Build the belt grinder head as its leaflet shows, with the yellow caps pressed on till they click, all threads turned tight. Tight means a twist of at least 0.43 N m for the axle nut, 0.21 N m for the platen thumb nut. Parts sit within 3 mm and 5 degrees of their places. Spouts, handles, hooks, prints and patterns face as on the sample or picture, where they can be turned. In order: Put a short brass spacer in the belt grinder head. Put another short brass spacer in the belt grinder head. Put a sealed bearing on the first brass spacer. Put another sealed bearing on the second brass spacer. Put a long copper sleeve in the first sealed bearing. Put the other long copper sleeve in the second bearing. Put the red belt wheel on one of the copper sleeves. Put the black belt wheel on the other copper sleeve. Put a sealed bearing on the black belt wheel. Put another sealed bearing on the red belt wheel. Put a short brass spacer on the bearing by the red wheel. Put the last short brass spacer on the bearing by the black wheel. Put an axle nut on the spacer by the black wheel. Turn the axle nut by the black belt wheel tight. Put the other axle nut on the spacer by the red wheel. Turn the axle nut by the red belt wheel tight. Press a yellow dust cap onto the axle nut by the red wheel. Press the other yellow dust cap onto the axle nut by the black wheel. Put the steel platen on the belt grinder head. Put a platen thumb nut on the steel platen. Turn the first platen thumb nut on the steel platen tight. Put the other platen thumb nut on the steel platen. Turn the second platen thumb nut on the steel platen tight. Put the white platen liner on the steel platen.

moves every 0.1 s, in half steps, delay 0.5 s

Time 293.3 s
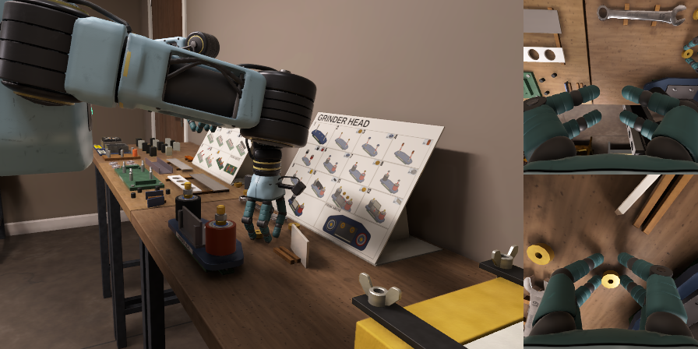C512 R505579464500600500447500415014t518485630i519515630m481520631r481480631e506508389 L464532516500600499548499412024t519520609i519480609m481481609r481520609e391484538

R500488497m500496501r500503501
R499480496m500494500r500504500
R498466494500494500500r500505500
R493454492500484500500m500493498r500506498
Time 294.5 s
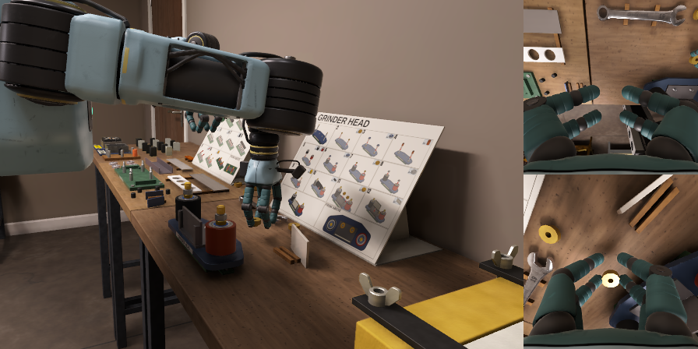C512 R502569462500600500473501404017t518484631i519516631m481519632r481480632e508503386 L464532517500600499548499412024t519520609i519480609m481481609r481520609e391484538

R456482467498410501500m500489496
R453482467500410500500r500512496
R451482465500410500500m500488496r500512496
R451484465500412500500
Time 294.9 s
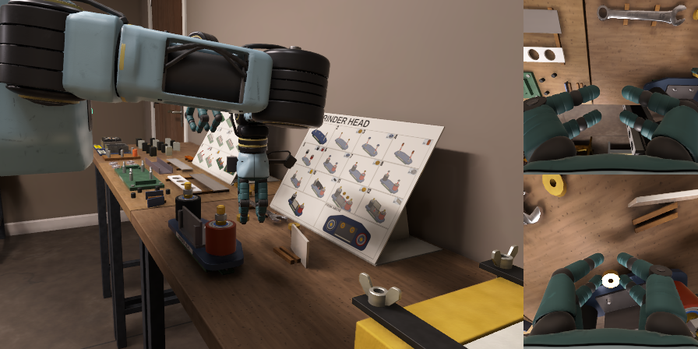C512 R496565457501600501524501403017t518484631i519516631m481519632r481480632e509501382 L464532516500600499548499412024t519520609i519480609m481481609r481520609e391484538

R460486469498426501500m500487496r500513496
R468490475498444501500
R481492485498466501500m500486495r500514495
R489496491
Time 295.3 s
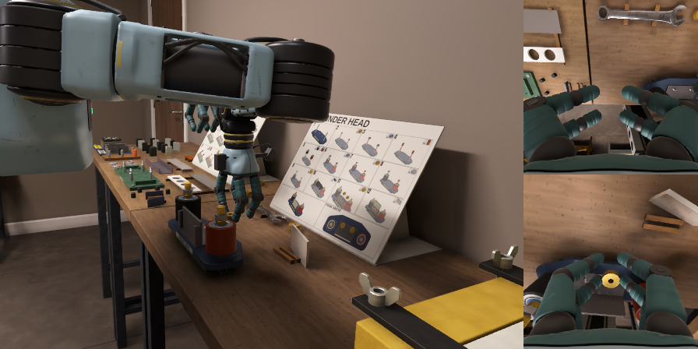C512 R488563452501600501568500427017t518484631i519516631m481519632r481481632e510499379 L464532516500600499548499412024t519520609i519480609m481481609r481520609e391484538

R496498495500494500500m500485495r500515495
hold
Rm500484494r500516495
hold
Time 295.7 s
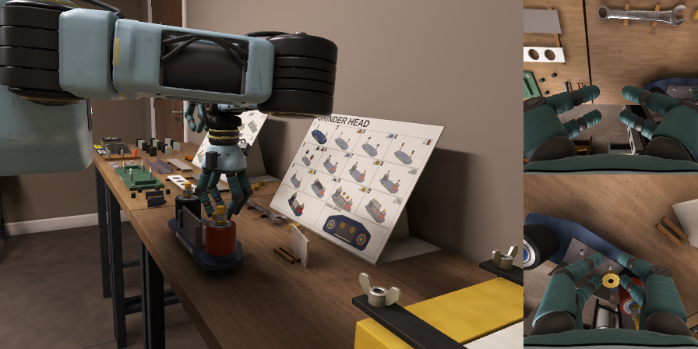C512 R483561448500600500590500456017t518484631i519516631m481519632r481481632e511497377 L464532516500600499548499412024t519520609i519480609m481481609r481520609e391484538

R500506497m500483494r500516494e500494503
R499522496r500517494e498504504
R499534496
R497540497m500482493r500518493
R499536496
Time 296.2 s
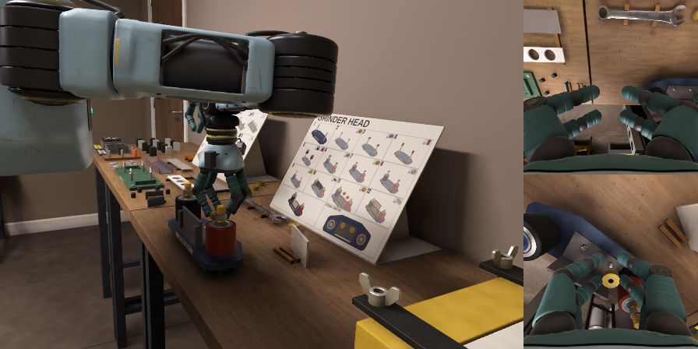C512 R482561448500600500591500458017t518484631i519516631m481519632r481481632e511497377 L464532516500600499548499412024t519520609i519480609m481481609r481520609e391484538

R500526497500502500500m500481493
R500516497500510500500r500519493
R502508496500522500500
R503504495500532500500m500480492r500520492
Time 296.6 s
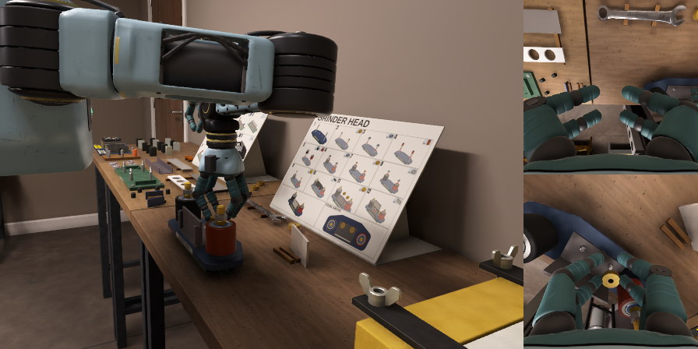C512 R482564447500600500591500458017t518484631i519516631m481519632r481481632e511499377 L464532516500600499548499412024t519520609i519480609m481481609r481520609e391484538

R505504493500540500500
R505504493500540500500
R503502492502534499500m500479492r500521492
R502502493502524499500r500521491
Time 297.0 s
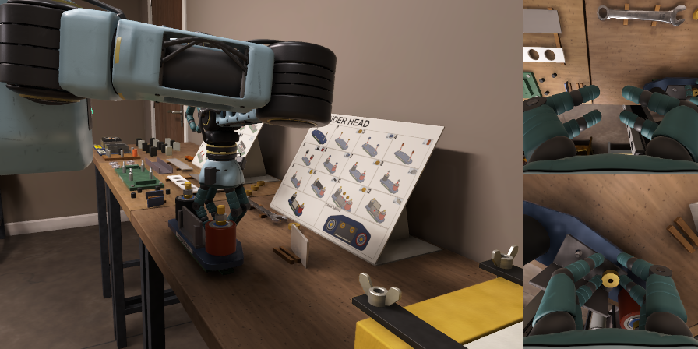C512 R482569448500600500590500456017t518484631i519516631m481519632r481481632e510500377 L464532517500600499548499412024t519520609i519480609m481481609r481520609e391484538

Rr500522491
Rm500478491
hold
Rr500523490
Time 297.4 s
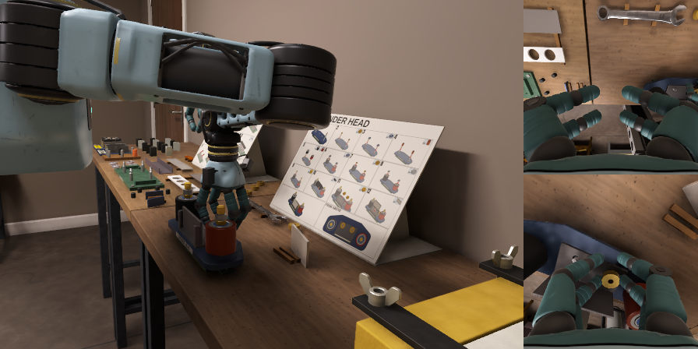C512 R483569447500600500579500438017t518484631i519516631m481519631r481481632e510501376 L464532516500600499548499412024t519520609i519480609m481481609r481520609e391484538

Rm500477491
Rt500493500i500507500m500483492r500517492
Rt500492500i500508500m500485493r500515492
Rm500486493r500514492
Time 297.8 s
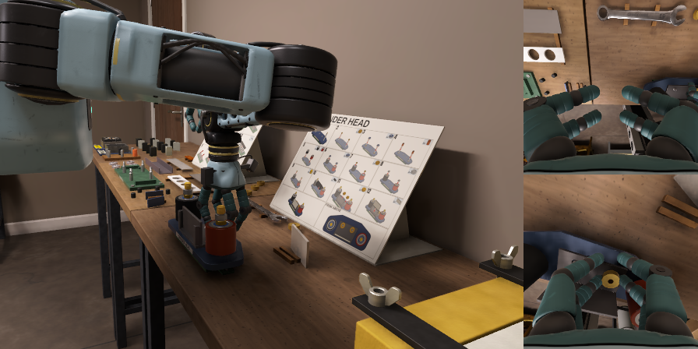C512 R483569447500600500574500433017t518484631i519516631m481518631r481481632e511501376 L464532517500600499548499412024t519520609i519480609m481481609r481520609e391484538

Rm500488494r500514493
Rr500513494
Rm500490495r500512495
Rm500491496
Rm500492497r500511496
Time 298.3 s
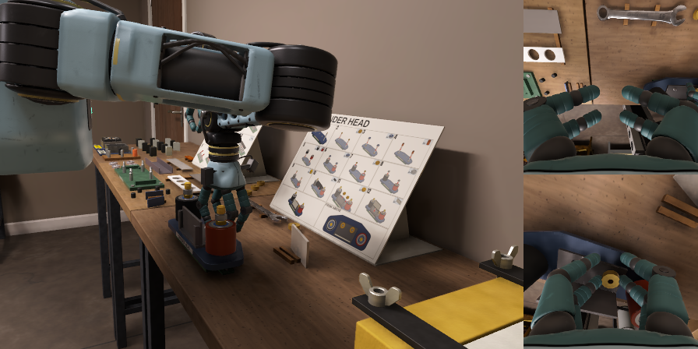C512 R484569447500600500574500433030t518477631i519523631m481518630r481480630e511501376 L464532516500600499548499412024t519520609i519480609m481481609r481520609e391484538

R500496497r500510497
R500490497m500493498r500509497
R500482497m500494499r500508498
R499474498m500495499r500508498
R499470498m500496499r500507498
R499478498m500497500r500505499
Rm500505502r500495502
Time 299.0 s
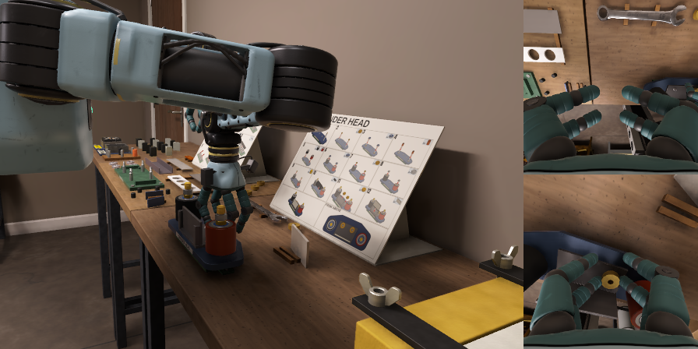C512 R484569447500600500574500432032t518476631i519524631m481519629r481480629e511501376 L464532517500600499548499412024t519520609i519480609m481481609r481520609e391484538

Rm500508502r500491503
R500498497r500491503
Rm500505501
hold
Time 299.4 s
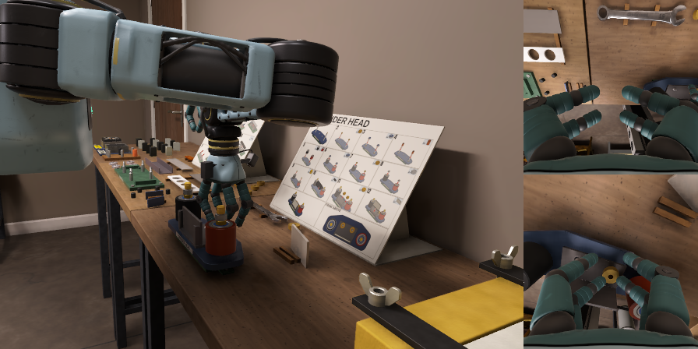C512 R484565447500600500574500432033t518476631i519524631m481516629r481486628e511499376 L464532516500600499548499412024t519520609i519480609m481481609r481520609e391484538

R499498498500498500500t500512500i500489500m500489500r500511500
R497498500502492499500
R494498500503476497500t500511500i500488500r500506500
R493498501509454495500i500495500m500495500r500505500
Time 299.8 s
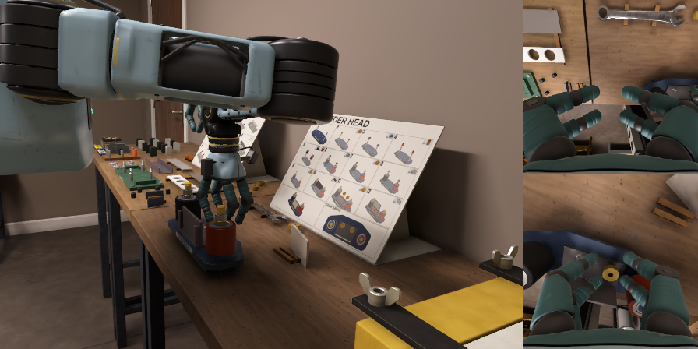C512 R484564447500600500574500432033t518476631i519524631m481523631r481478631e511499376 L464532516500600499548499412024t519520609i519480609m481481609r481520609e391484538

R487498501515424493500t500503499i500496499m500497499r500505498
R483496499522394492500t500510496i500486494m500486494r500517493
R479494497529370494500t501500500i500499500m500499500r500501500
R479494494533358498500m500502501
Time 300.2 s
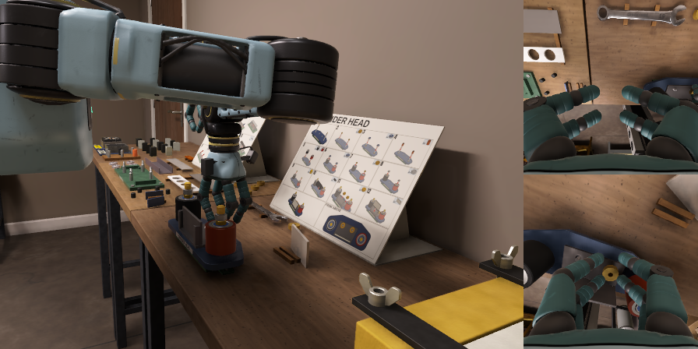C512 R483564447501600501577500436012t518487631i519515631m481514631r481486631e511499376 L464532516500600499548499412024t519520609i519480609m481481609r481520609e391484538

R481494490534352505500t500496502
R484496488530352511500t500498501
R490502488526378512500
R493512492518422508500
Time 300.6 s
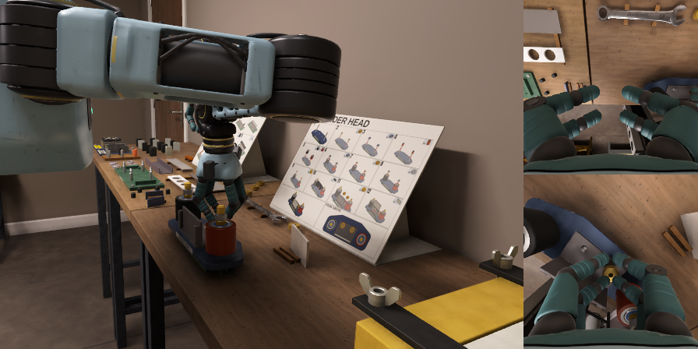C512 R481564448501599512598501482000t518493629i519507629m481507629r481494629e511498372 L464532517500600499548499412024t519520609i519480609m481481609r481520609e391484538

R497516497507484502500e499506490
R501514502499548498500e500498500
R507512505492598497500
R512512505490630498500m500500501
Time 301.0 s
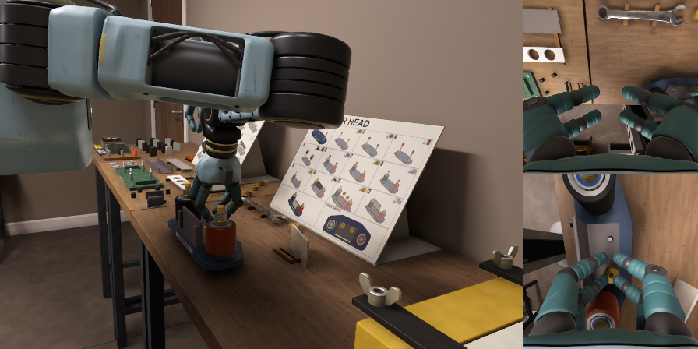C512 R478563446482596523581501559006t519489631i519511631m481511631r481489631e511500362 L464532516500600499548499412024t519520609i519480609m481481609r481520609e391484538

R515512502490648498500
R518512500490654501500
R519512494491658502500r500499501
R518510490491658505500
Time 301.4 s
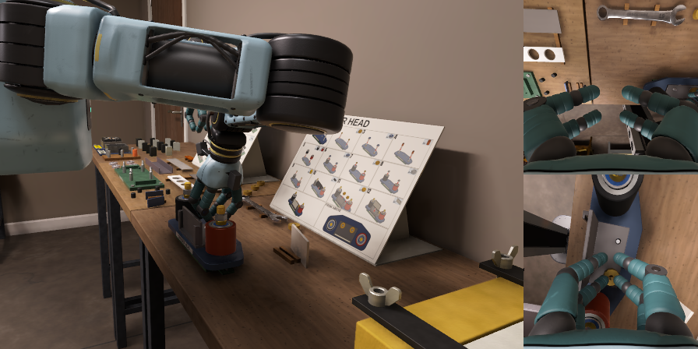C512 R478564447485595526586500551007t519489631i519511631m481512630r481489630e511500361 L464532516501600499548499412024t519520609i519480609m481481609r481520609e391484538

R517510486492658507500
R514510483492658507500r500499501
R509510479495658507500m500501502
R504510478497656508500e491530523
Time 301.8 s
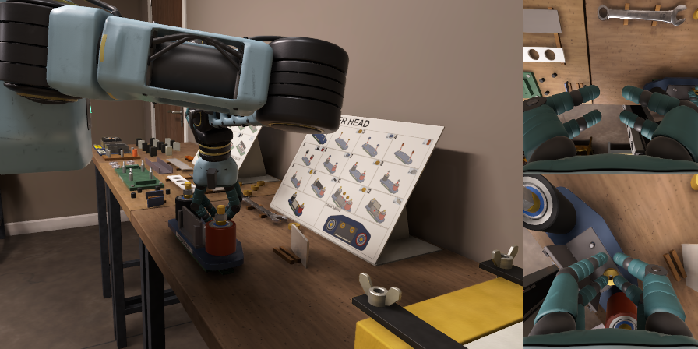C512 R482564447506597523596501471007t519489631i519511631m481511630r481489631e511501366 L464532517500600499548499412024t519520609i519480609m481481609r481520609e391484538

R501506480498630507500e493522514
R499498487498584504500r500499501
R499492496499520498500m500502501
R498492504500456494500m500503501
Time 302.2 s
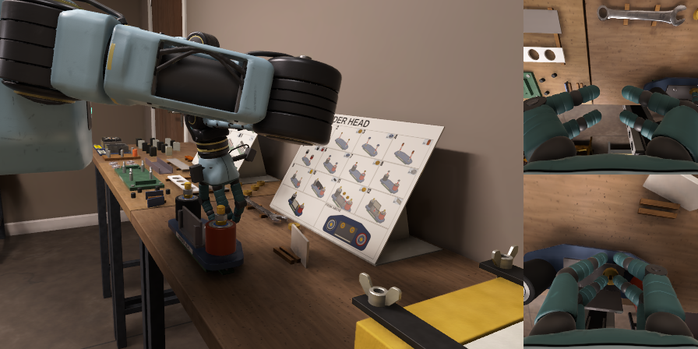C512 R485565445515599507539501408007t519489631i519511631m481511631r481489631e510506373 L464532516500600499548499412024t519520609i519480609m481481609r481520609e391484538

R496494511502404490500m500502500
R493496514504372489500m500500499r500501499
R489496515505354488500
R488496513508348491500
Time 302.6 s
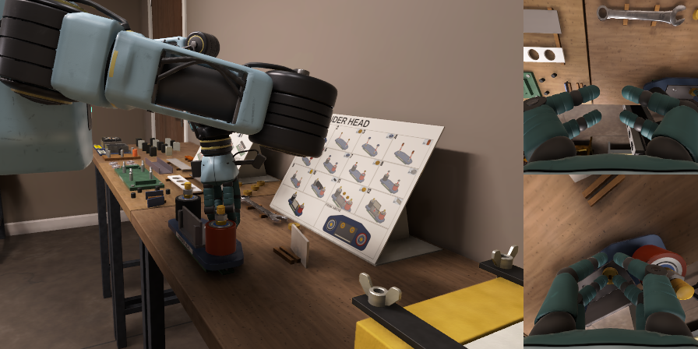C512 R485565443513599498486500401007t519489631i519511631m481511632r481488632e510508374 L464532516500600499548499412024t519520609i519480609m481481609r481520609e391484538

R484498509509346492500
R483498504510346494500
R482498500513346497500
R482496497514346498500
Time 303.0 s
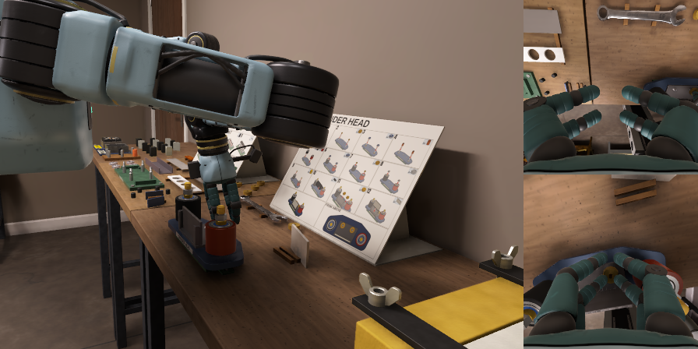C512 R484564445516598509546500411007t519489631i519511631m481512631r481488631e510505373 L464532516500600499548499412024t519520609i519480609m481481609r481520609e391484538

R482496494514346501500
R485498492514346504500
R488498492510372505500
R492498494507418505500
